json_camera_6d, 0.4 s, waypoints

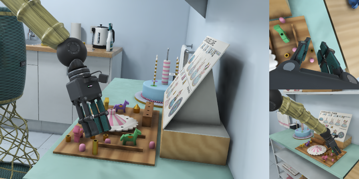R -107 109 786, 33 94 -8, -62 15 -77, 34. Base. Camera 1244, 8 -96 -25
{"arm": {"position": [-0.107, 0.109, 0.786], "rotation": [0.716, -0.298, -0.632, -0.618, 0.152, -0.771], "gripper": 0.034}, "base": [0.000, 0.000, 0.000]}

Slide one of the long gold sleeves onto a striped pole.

{"arm": {"position": [-0.111, 0.148, 0.798], "rotation": [0.716, -0.297, -0.631, -0.618, 0.151, -0.772], "gripper": 0.034}, "base": [0.000, 0.000, 0.000]}
